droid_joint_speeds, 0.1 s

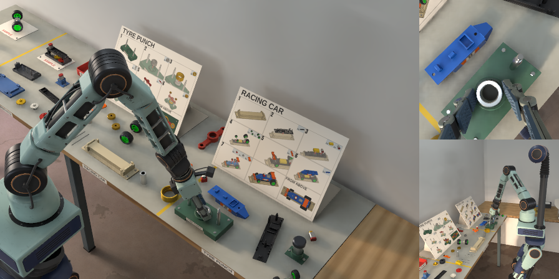R joints 39 37 6 124 -116 4 117, 428 -280 56, 28 -21 -94, -61 -79 0, 53. Torso joints 397. Base. Camera -517 -988 1414, 60 44 -67, 60 -80 2

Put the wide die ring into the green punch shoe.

[-0.49, -0.22, -0.55, 0.05, 0.26, -0.33, -0.10, 0.61, 0.001, 0.000, 0.000, 0.00]
